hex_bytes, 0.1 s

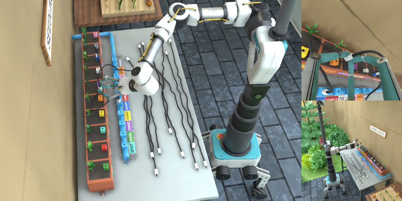R -246 1289 1106, -81 47 35, 18 -37 91, 9, tips 0 -14 198, -6 7 193, -10 4 197. Base. Camera 2294, 0 78 62, 100 0 0

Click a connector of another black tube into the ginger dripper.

7E47F18277ED81E7EDE198007D38208338208267CD82082D800800800
